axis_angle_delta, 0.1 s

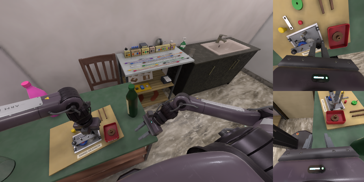R 320 -131 91, 1 77 -64, 100 -1 0, 40. L 431 92 87, 0 0 -100, -36 -93 0, 17. Base. Camera 128 -33 666, 62 -27 -73, -40 -92 0

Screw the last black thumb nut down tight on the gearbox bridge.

right position: 0.0 0.0 0.0
left position: 0.0 0.1 -0.3; gripper: 1.0
base: 0.0 0.0 0.0
